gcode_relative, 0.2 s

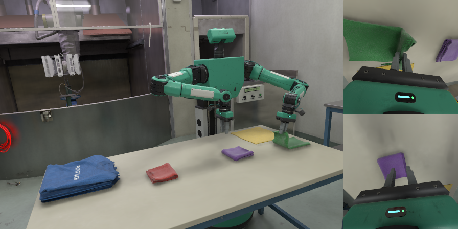R 437 -265 950, -1 0 -100, -99 11 1, 30. L 548 87 894, -5 -25 -97, -17 -95 25, 9. Base. Camera 1472 -1087 1383, -88 41 -23, 44 89 -7

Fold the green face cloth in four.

T1 G91 G1 X0.0 Y0.3 Z0.1
T2 G91 G1 X2.6 Y19.6 Z1.4 A-4.7 B0.8 C0.0 S6.9
